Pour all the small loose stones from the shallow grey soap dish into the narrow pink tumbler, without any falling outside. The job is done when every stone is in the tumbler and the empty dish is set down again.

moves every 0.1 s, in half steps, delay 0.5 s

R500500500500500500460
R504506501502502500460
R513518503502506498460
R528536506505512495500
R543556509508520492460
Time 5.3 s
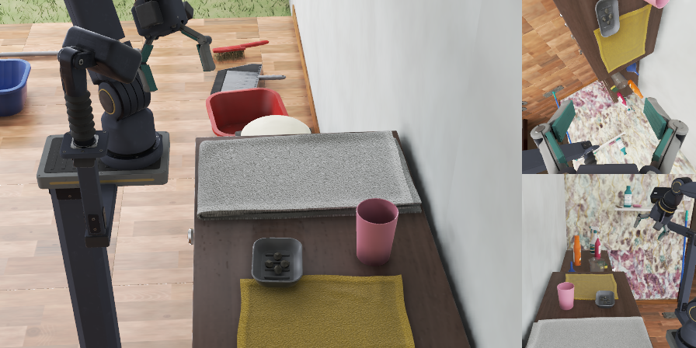C536 R468667538529579446590457486096e408638628

R554572510512526489460
R558580513511530487460e530486479
R556580514513532485460e527484467
R554578512513530485460e532484462
R552576511513530485468e540484460
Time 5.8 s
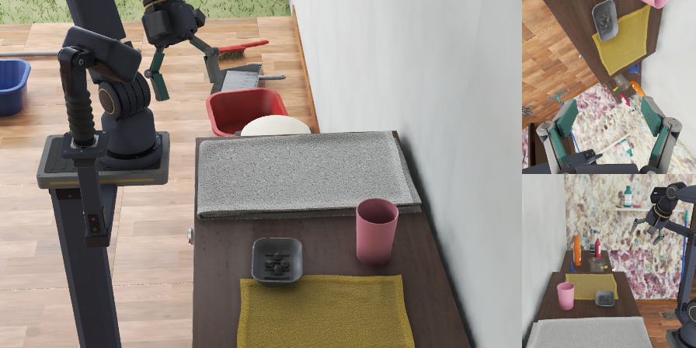C536 R474675540527580446586455476082e411637627

R547574510513532485500e543486455
R543572507513532485500
R541568507515532484500
R536566504515532486500
R531562503513532487500
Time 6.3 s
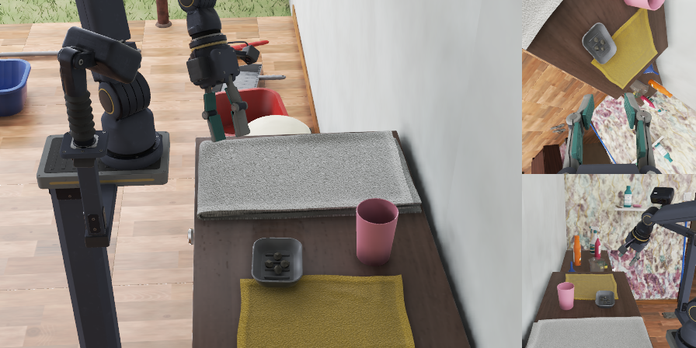C536 R490697543522583449568449447036e421633619

R529560502513532485500
R525558502513530485500
R521556501513530485500
R518552498513532485500
R514548497513532487500
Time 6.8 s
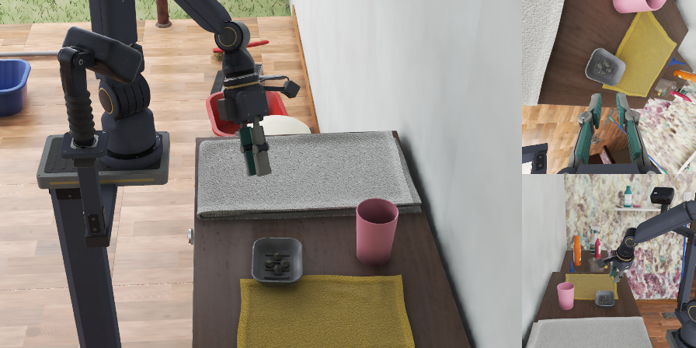C536 R500716544518587454541451424023e435631605

R509542496511528487500
R506532499510522490500
R502520500507514494500
R502510498503508497500
hold
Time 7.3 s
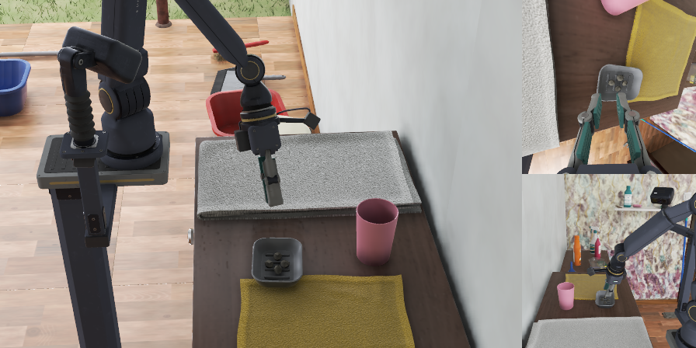C536 R506732544517590459510458410022e445632593

hold
R498500500
R498508500
R498520498500500498500
R497534495
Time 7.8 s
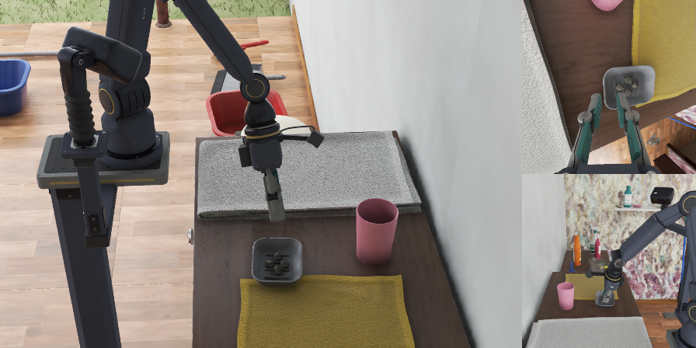C536 R507737544517591462496462407022e449634589

R498542492498498498500
R500538492
R503530493
R503524493e526510496
R503516493
R501508496
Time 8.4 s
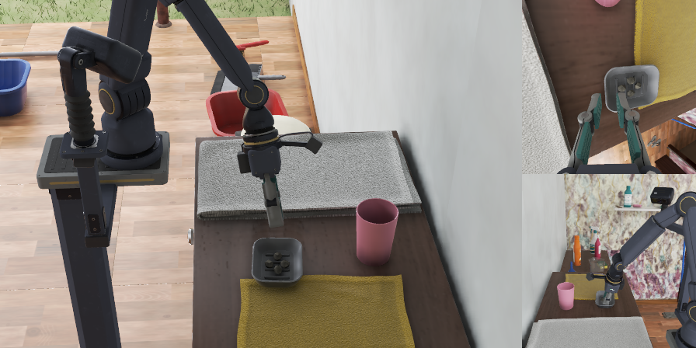C536 R506743543518591462496462408023e453635586

hold
hold
hold
R500500500500500500477
hold
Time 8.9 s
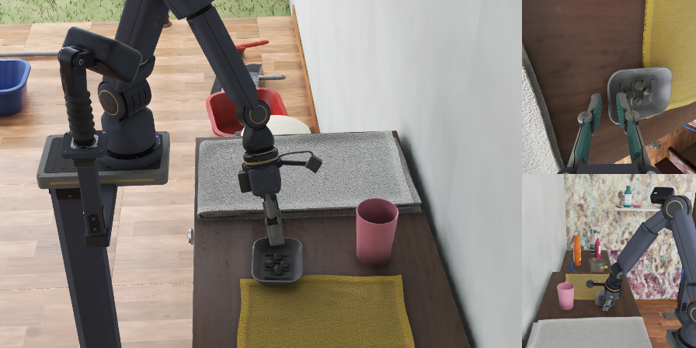C536 R507750541518590461497461408022e459637585

hold
hold
hold
hold
hold
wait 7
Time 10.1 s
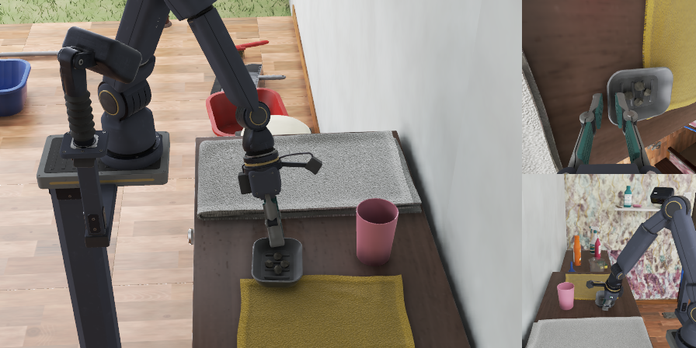C536 R507750541518590461497461408011e459637585

hold
hold
R502490500
R502476500
R504456501
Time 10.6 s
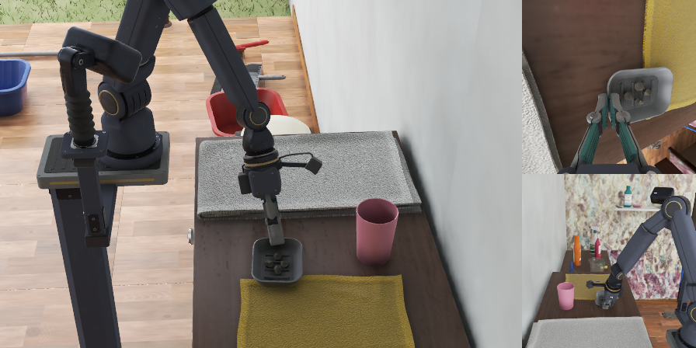C536 R507750541518590461497461408003e459638585

R507436503
R514418509502498498500
R524408513505494497500
R533410519511488493500
R540416524516482488500
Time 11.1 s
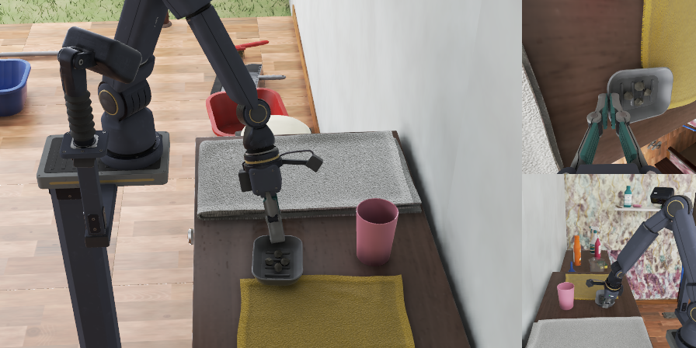C536 R507745541518591462496462408003e455636586

R545428527521480485500
R549444528523478484500e499500506
R553456527521476483500e512502497
R558464528521476483500
R558474528523478484500
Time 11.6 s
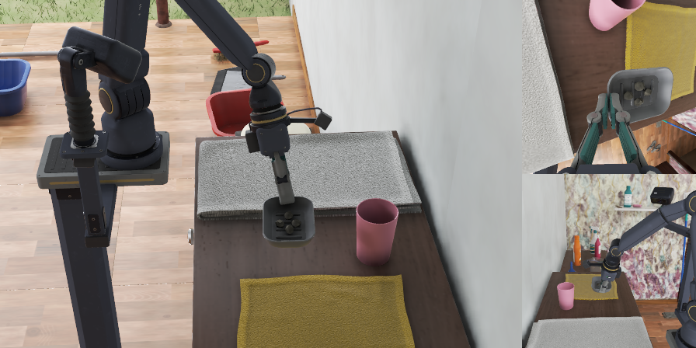C536 R513723545524592469501468405003e443632594

R558482528523478484500
R557486526523478484500
R555490524521480485500e534514468
R550494521517482486500
R541498519516486488500
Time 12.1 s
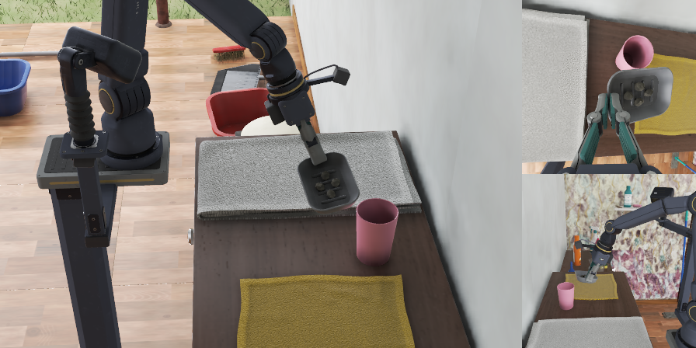C536 R530709554543590500521491403003e446633591

R527498510510490491500
R516498507505494495500
hold
R502500502
hold
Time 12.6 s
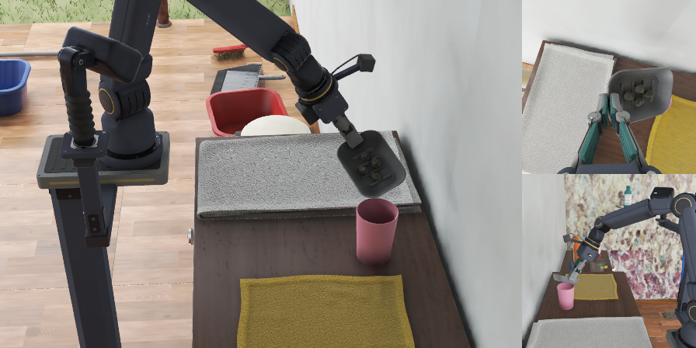C536 R543707560551583524537504407003e454637582

hold
R500498498503502497500
R501496496509502496500
R500494492515504493500
R500492490519508492500e505504493
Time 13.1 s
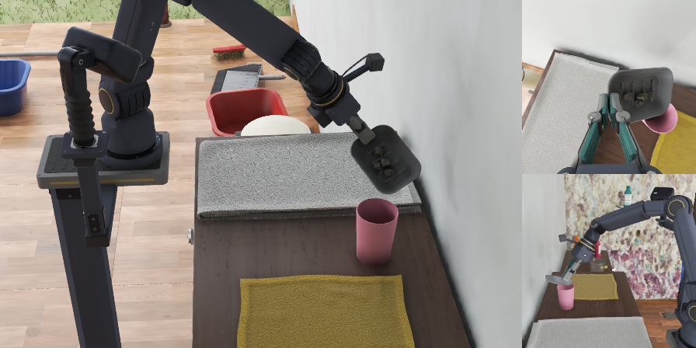C536 R546707561552580529541507409003e456638581

R501494487522510489500e509504496
R501498487524508486500e508506490
R499500486524508486500e507508486
R498498484522510489500e507508486
R498498484522510489500e509508488
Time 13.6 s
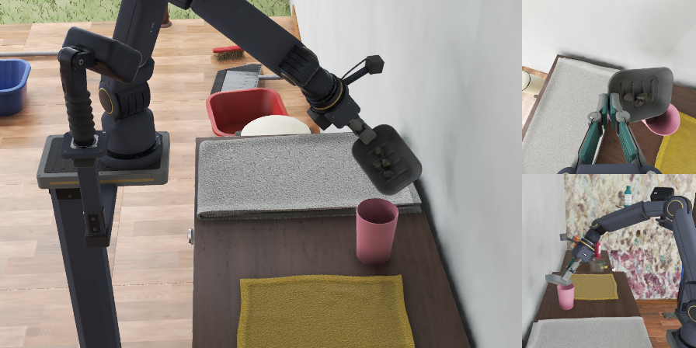C536 R546706560556575535539513409003e456638579

R496498484524510486500e509510486
R496496484524508486500e506510482
R496496482522508487500e506510482
R494498483521510485500e509510486
R492498483523510484500e509510488
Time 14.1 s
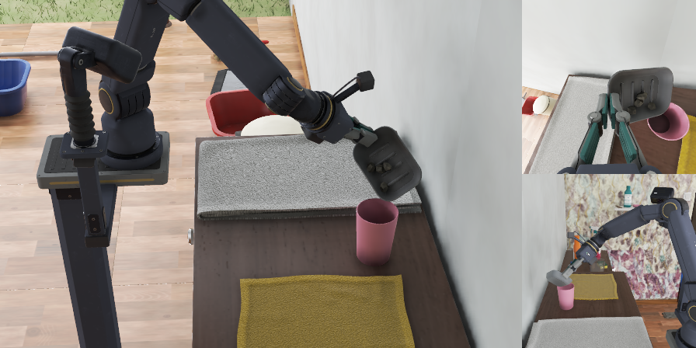C536 R546705556567559545533530410003e458640575

R492498483523510484500e511512485
R492500483521508485500e508512482
R492502483521508485500e510514479
R490502484521510483500e514516482
R489502486521510483500e517518484
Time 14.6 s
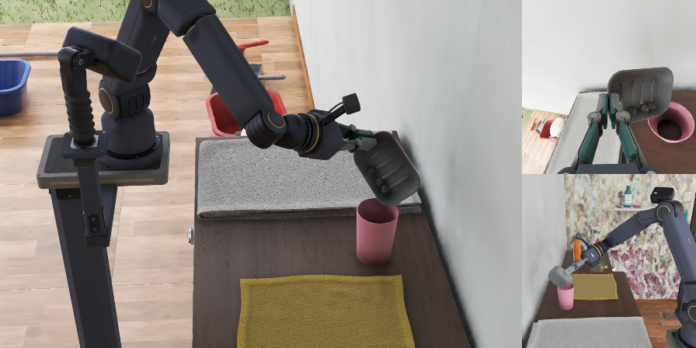C536 R545705551579536549531547417003e460643571

R489504486521508483500e518520481
R489506486521508483500e515522476
R489508486520508481500e510522473
R489506486520508481500e513524476
R487506487520508481500e518524480
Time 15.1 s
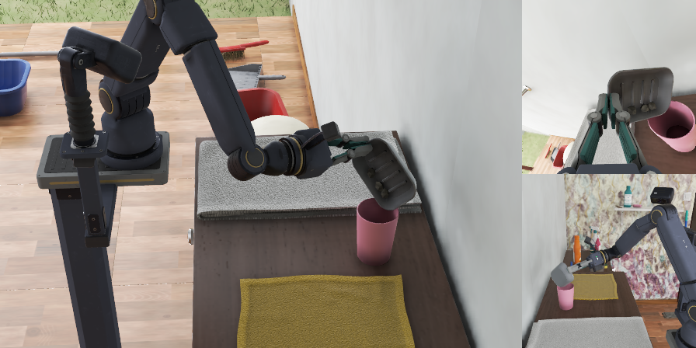C536 R543705547587515547531557424003e464647566

R487506489518508481500e514524480
R488508491517508484500
R492506494511506487500
R495504497506504492500
R498502498503502497500
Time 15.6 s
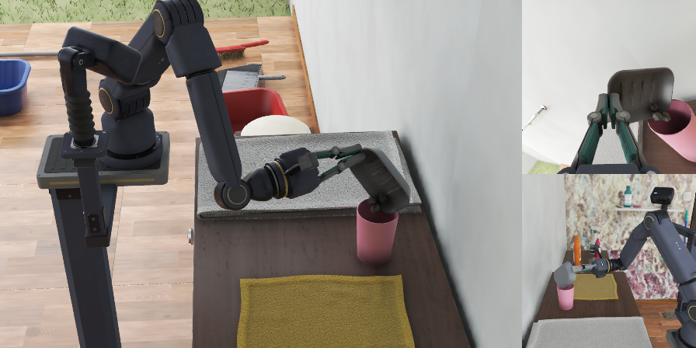C536 R539707542591488540537566435003e468654560

R500500498502500498500
hold
hold
R503496503497498503500
R505494505493496506500
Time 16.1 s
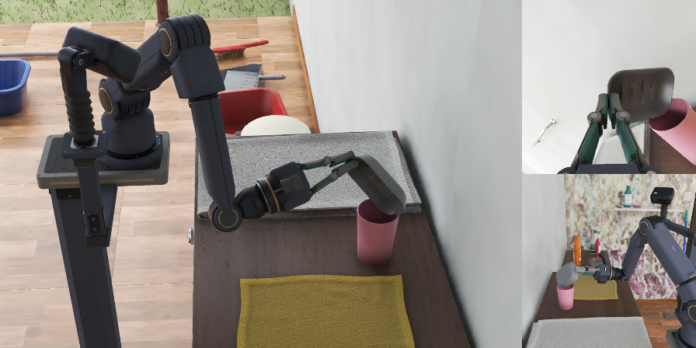C536 R537708541591476533540569440003e469658556

R508490506488494511500
R510486510483492516500
R516482515478490519500
R516480517476490522500
R517480519474490522500
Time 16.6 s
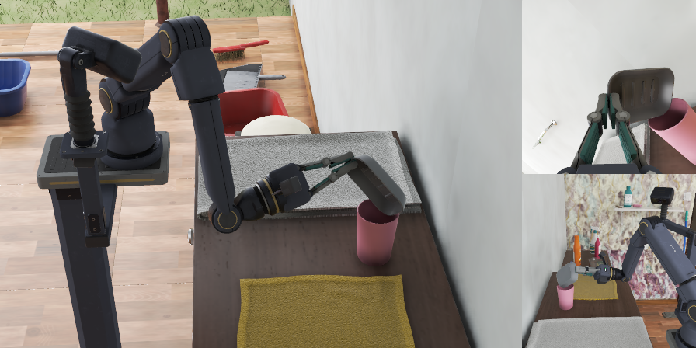C536 R537708541591477535540569439003e469657557

R514480517474490520500
R515484519473488518500
R513492520473490518500
R511496520473490518500
R510498518473490518500
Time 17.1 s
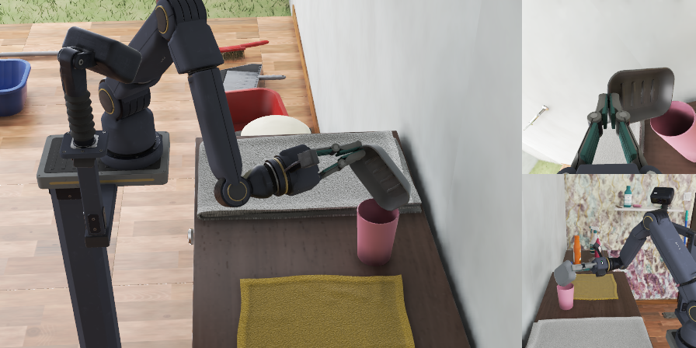C536 R541703545589505545533562429003e466648567

R509500521473488518500
R509502521473488516500
R507502521471490517500
R505504521471490517500
R504502519471488515500
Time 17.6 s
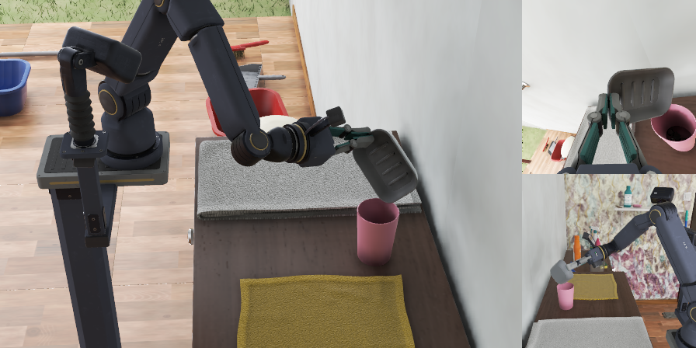C536 R544701550581531549531549419003e465643576

R500500518471488515500
R488500511473494514500
R475500499473502514500
R460502489473510516500
R449502483475514518500
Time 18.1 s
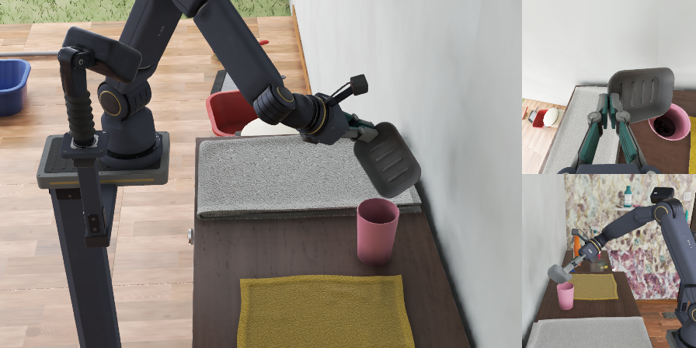C536 R546702556568557545533531411003e464640584

R446506479475516518500
R446510478475516518500
R446514479475516518500
R448520479475516518500
R450528479475518518500
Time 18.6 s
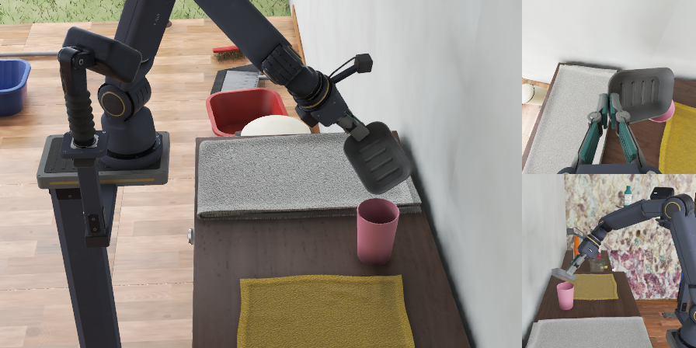C536 R540702556558577526528512405003e455635592

R451534476476518520500
R454542478474516520500
R457550481473516518500
R461564482475516518500
R465576481477516517500
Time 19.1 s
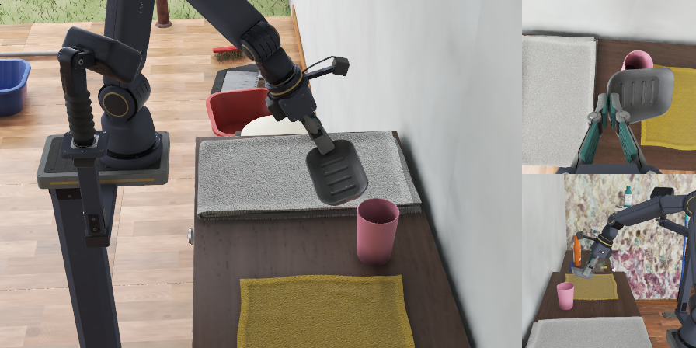C536 R525707550545589498512492401003e445632598

R467588483480512513500
R472592486488508509500
R479586490493504506500
R486574493
R493554497
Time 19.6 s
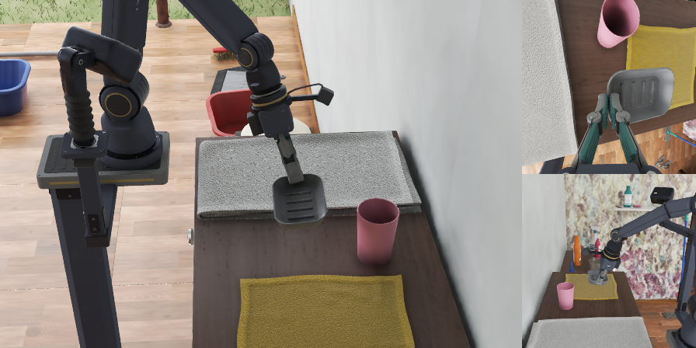C536 R513722544526592470499469405003e447632599

R498534498500502500500
R500520500
R500514500
R500508500
hold
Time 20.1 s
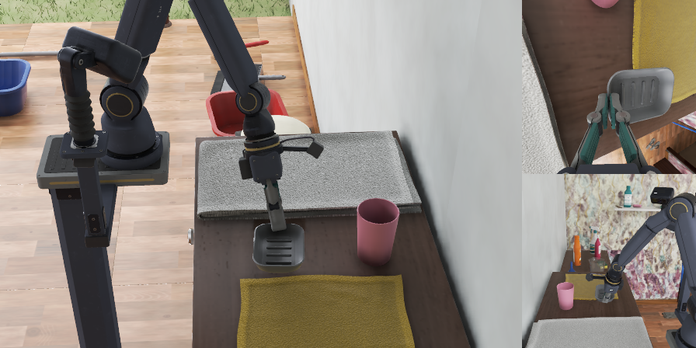C536 R507745541519590461497461408003e463637597

hold
hold
R500500500500500502517
hold
hold
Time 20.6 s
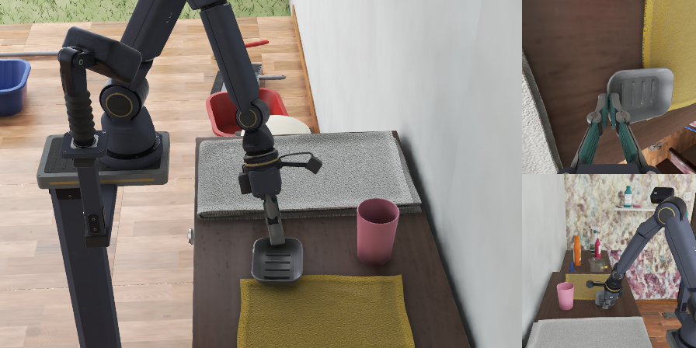C536 R507750541519590461496461408003e467639597

hold
hold
hold
hold
hold
hold
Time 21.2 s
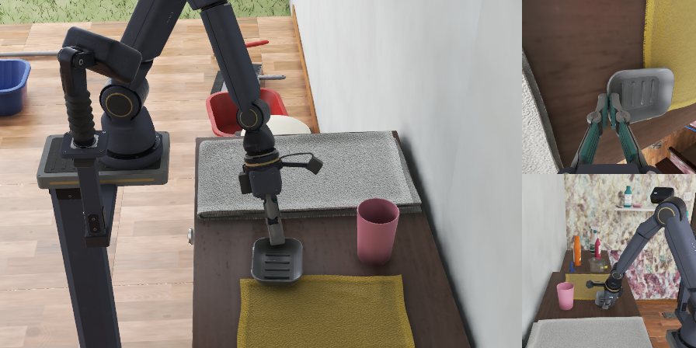C536 R507750541518591462496462408007e467639596

hold
R498488502500500500540
R497474505500500500540
R496452509500500500540
R494430512500500500540
R496414511500500500540
R495408507500500500540
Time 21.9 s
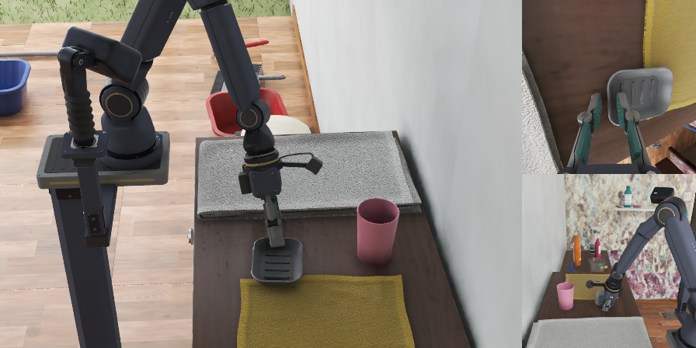C536 R507749541518591462496462408023e466638597

R497412505500500500540
R498420502500500500540
R498442502500500500539
R500466500
R502486500
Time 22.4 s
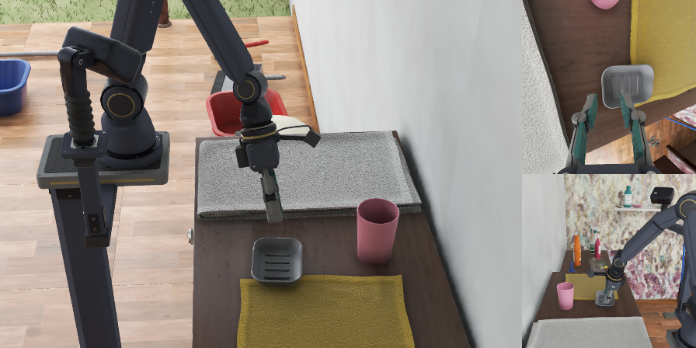C536 R506731544519590462496462408043e447632600

R500496500
hold
hold
hold
hold
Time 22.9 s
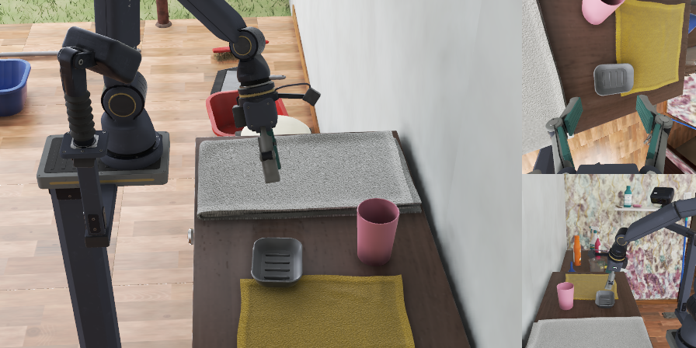C536 R505715544519590462496462408087e437631600

hold
hold
hold
hold
hold
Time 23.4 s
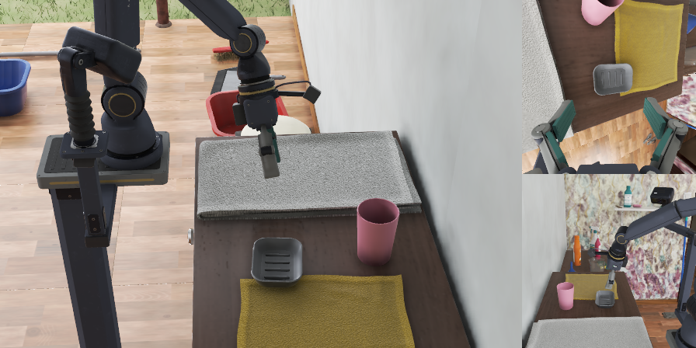C536 R505715544519590462496462408095e437631600

hold
hold
hold
hold
hold
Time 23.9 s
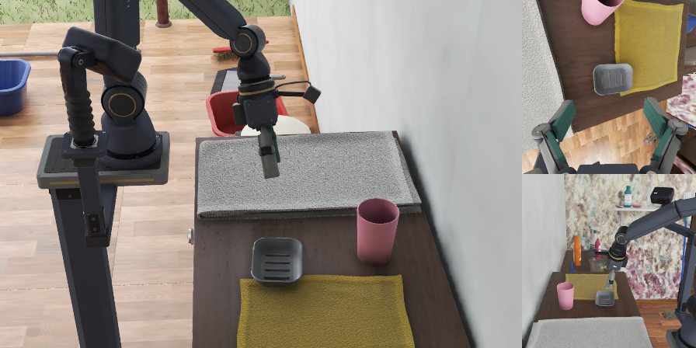C536 R505715544519590462496462408095e437631600

done
